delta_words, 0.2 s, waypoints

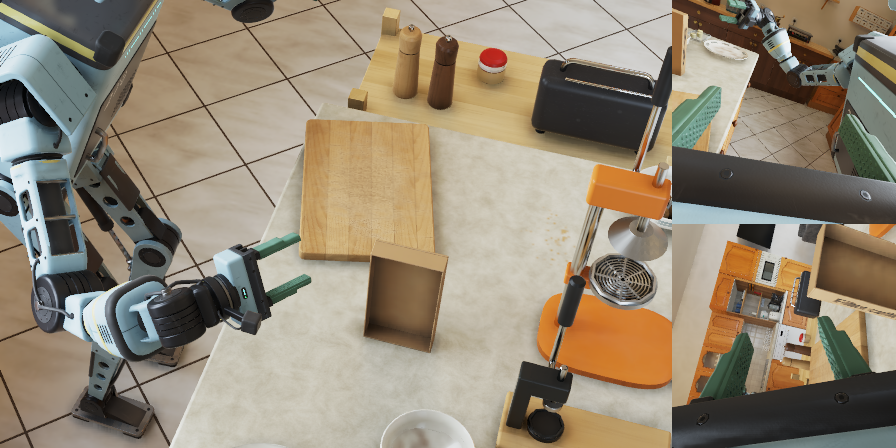R -11 1303 1105, 82 3 58, 25 88 -41, 61. L -44 1267 1761, -30 7 -95, -95 -14 29, 110. Camera 1566, 3 74 67, 100 -4 0

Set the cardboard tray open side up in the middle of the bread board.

R right 45 down 14 near 21 tipaway 8 cw 1 tipleft 5 close 6 L right 0
